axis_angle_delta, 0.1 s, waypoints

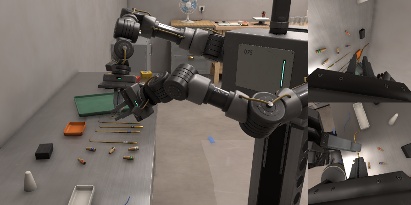R 587 -293 195, 36 28 -89, 66 -75 3, 2. L 615 -260 197, 32 -76 -56, 21 -52 83, 18. Camera 1188 543 606, -64 -69 -35, -73 68 0

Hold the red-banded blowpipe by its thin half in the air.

right position: 0.0 0.1 0.0; rotation: -0.31 -0.03 0.95 0.1; gripper: 0.0
left position: 0.2 -0.2 -0.1; rotation: 0.07 -0.96 0.27 0.6
